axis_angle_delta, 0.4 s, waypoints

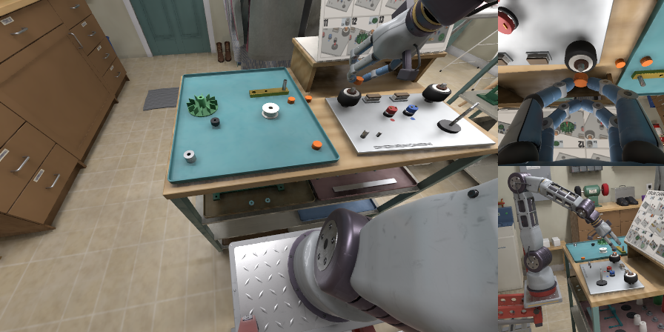R 723 -180 108, 58 -5 -81, 8 100 -1, 17, tips 18 -16 147, 18 16 146, -18 6 143, -18 -7 143. Base. Camera 318 179 317, 57 -9 -81, -16 -99 0

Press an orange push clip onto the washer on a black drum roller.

position: 0.2 0.1 -1.9; rotation: -0.99 0.16 0.00 2.0; gripper: 0.2; thumb: 0.0 1.0 -0.3; index: 0.0 -1.3 -0.5; middle: 0.0 -0.2 -0.1; ring: 0.0 0.2 -0.1
base: 0.0 0.0 0.0
